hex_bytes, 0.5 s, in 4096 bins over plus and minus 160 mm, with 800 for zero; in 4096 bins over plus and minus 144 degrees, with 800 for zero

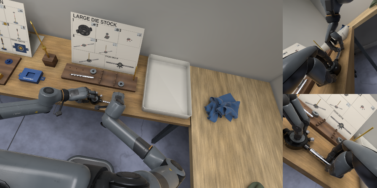R -2 862 382, 0 100 1, 11 -1 99, 7, tips 17 35 123, 25 59 124, 6 58 124, -14 43 56. L -146 851 393, 41 89 20, -83 45 -33, 29, tips 17 -24 123, 26 -69 125, 6 -69 124, -13 -40 66. Base. Camera 882, 16 87 47, 98 -18 0

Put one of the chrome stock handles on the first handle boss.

82C8027FD8007FD801FFF800800800800800800800800800800800800800800800800800800B14800800800800800800800800800800800800800800800
